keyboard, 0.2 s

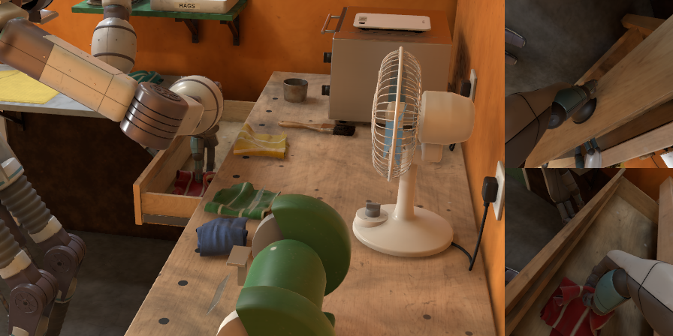R -142 882 1861, -8 92 -39, 17 40 90, 3, tips 22 49 152, 30 72 154, 5 74 154. L -235 839 2065, 87 -14 -47, -6 -98 17, 0, tips 83 -118 98, 33 -101 130, 7 -105 137. Base. Camera 1614, 0 42 91, 100 -1 0

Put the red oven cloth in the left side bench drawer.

R> d1 f4 w4 x3
